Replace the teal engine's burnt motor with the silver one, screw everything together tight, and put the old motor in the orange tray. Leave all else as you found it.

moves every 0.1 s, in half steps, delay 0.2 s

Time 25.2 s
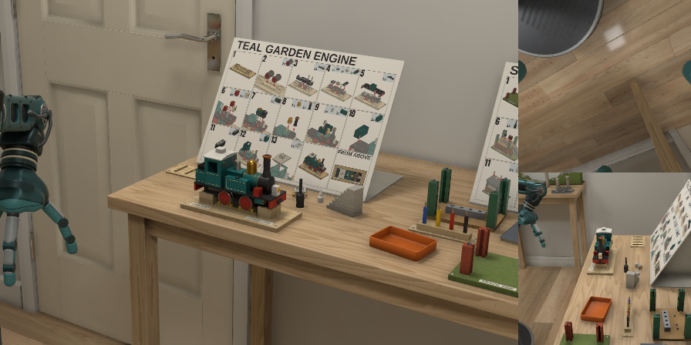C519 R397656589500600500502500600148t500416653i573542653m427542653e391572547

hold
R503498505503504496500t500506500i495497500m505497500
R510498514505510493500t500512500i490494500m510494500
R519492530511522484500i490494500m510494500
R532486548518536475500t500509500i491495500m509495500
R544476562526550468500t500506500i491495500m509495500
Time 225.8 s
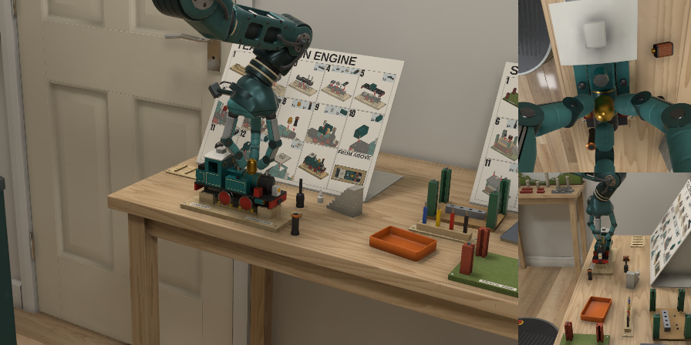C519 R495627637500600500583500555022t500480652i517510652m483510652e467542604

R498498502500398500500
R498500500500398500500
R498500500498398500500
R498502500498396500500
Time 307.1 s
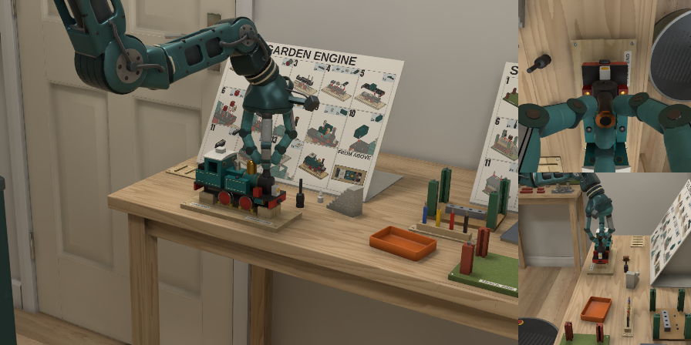C519 R502625633500600500415500447017t500483653i515509652m485508652e440569577

hold
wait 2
R498500498
hold
hold
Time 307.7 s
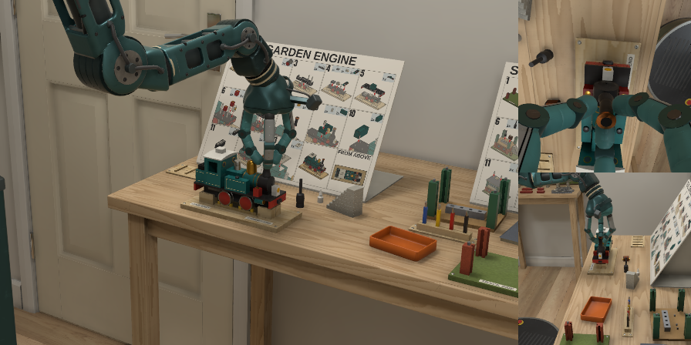C519 R502625633500600500416500446017t500483653i515509652m485508652e440569577

Rt500501500
Rt500505500i496498500m504497500
hold
Rt500505500i496498500
Rt500501500i495497500m505497500
Rt500505497i495497497m505497497
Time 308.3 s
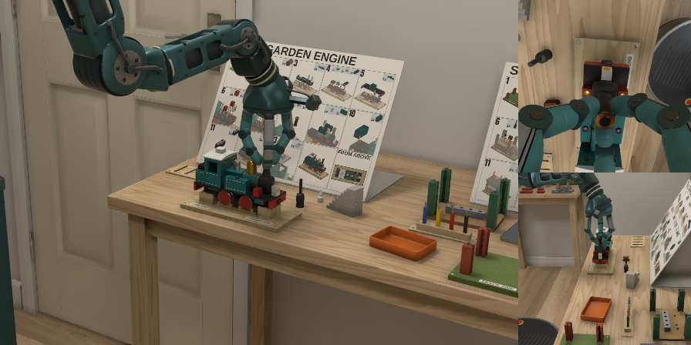C519 R501625633500600500416500446011t500487653i513507653m488507653e440569577

Rt500511494i488493492m513493492
Rt500517490i481489486m519489486
Rt500517491i480489487m520489487
R500498500500510500500m519489487
R498498500500526500500
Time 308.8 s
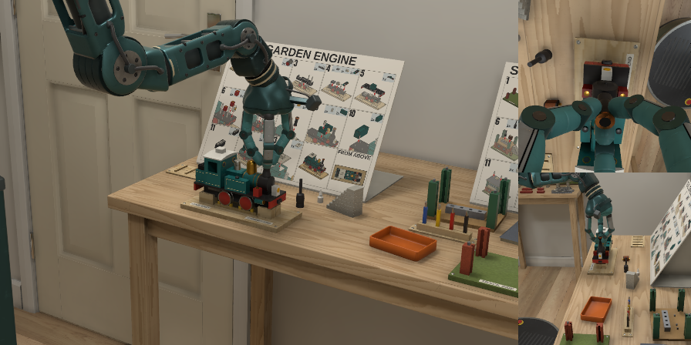C519 R501625633500600500416500446007t500488652i511506652m490506652e440569577

R498498498500552500500
R498500500498578500500
R500500500498596500500
R500500500500602500500
